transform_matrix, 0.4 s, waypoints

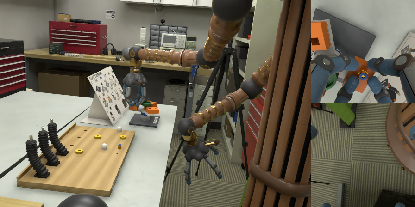R 360 17 620, 5 -52 -85, -13 84 -52, 195, tips 0 -110 179, 109 0 179, 0 109 179, -109 0 179. L 777 218 858, 0 0 -100, -54 84 0, 28, tips 0 24 179, 24 0 178, 1 -23 178, -25 0 178. Base. Camera -601 907 1311, 82 -50 -28, -50 -86 7
right matrix: -0.990 -0.133 0.046 0.360 -0.138 0.845 -0.517 0.017 0.030 -0.519 -0.854 0.620; gripper: 0.195; thumb: 0.000 -0.110 0.179; index: 0.109 0.000 0.179; middle: 0.000 0.109 0.179; ring: -0.109 0.000 0.179
left matrix: -0.841 -0.541 -0.001 0.777 -0.541 0.841 -0.003 0.218 0.002 -0.002 -1.000 0.858; gripper: 0.028; thumb: 0.000 0.024 0.179; index: 0.024 0.000 0.178; middle: 0.001 -0.023 0.178; ring: -0.025 0.000 0.178
base: 0.000 0.000 0.000

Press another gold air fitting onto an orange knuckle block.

right matrix: -0.990 -0.133 0.046 0.361 -0.138 0.844 -0.518 0.016 0.030 -0.520 -0.854 0.620
left matrix: -0.841 -0.540 -0.001 0.777 -0.540 0.841 -0.003 0.218 0.002 -0.002 -1.000 0.860; gripper: 0.030; thumb: 0.000 0.025 0.179; index: 0.025 0.000 0.178; middle: 0.000 -0.025 0.179; ring: -0.025 0.000 0.179
